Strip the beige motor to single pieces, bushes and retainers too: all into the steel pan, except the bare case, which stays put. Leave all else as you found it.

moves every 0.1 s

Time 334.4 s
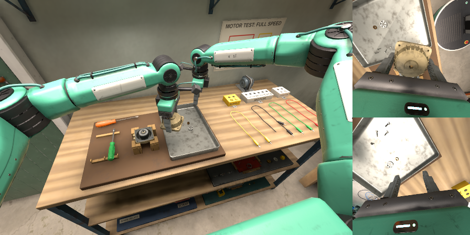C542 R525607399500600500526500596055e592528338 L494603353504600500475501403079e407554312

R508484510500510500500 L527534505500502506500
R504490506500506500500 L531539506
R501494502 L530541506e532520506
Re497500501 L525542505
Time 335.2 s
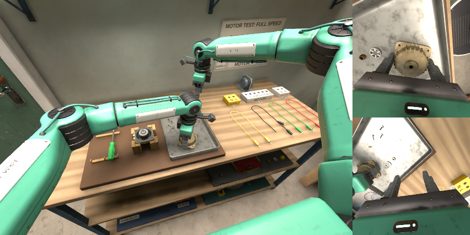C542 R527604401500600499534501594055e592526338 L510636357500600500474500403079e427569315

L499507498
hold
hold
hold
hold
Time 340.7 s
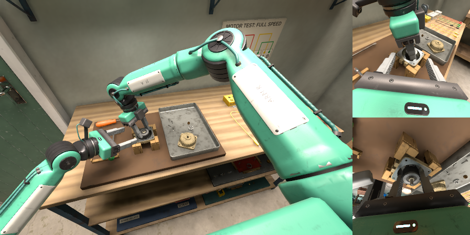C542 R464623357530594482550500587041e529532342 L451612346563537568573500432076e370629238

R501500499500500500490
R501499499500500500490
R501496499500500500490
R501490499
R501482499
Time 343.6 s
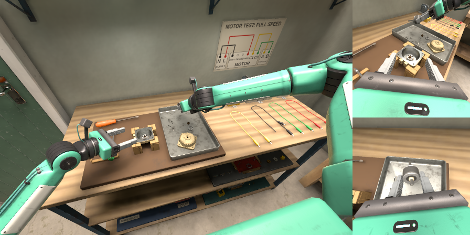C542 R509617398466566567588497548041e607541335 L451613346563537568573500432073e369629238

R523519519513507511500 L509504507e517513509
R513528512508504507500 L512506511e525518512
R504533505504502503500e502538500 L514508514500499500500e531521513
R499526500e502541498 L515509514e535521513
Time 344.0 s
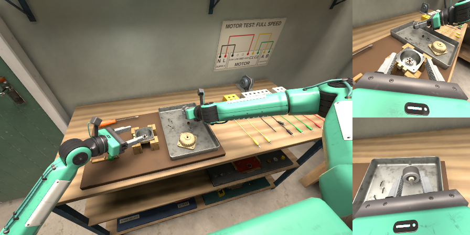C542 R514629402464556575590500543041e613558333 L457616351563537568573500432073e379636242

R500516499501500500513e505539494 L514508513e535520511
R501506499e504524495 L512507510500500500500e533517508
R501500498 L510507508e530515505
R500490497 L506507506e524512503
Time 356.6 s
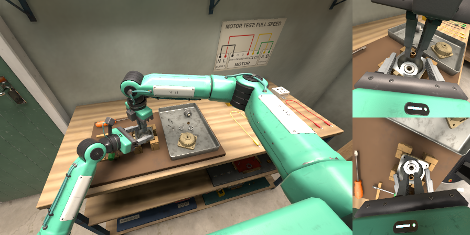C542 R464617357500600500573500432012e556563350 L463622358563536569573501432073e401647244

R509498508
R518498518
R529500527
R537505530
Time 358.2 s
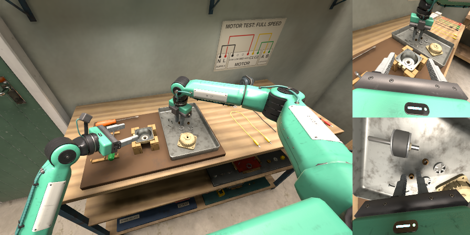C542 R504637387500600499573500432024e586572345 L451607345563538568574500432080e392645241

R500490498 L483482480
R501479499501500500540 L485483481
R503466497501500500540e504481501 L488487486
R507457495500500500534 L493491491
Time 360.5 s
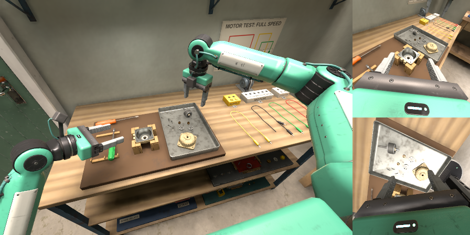C542 R519594379500600500573500432080e602553339 L444599337563538568573500432080e385642237

hold
hold
hold
hold
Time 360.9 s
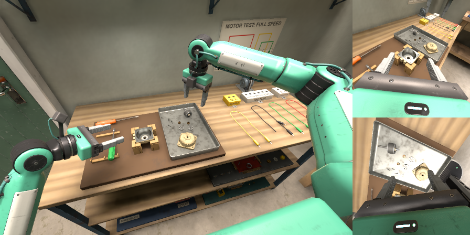C542 R519595379500600500573500432080e602553339 L444599337563538568573500432080e385642237

done
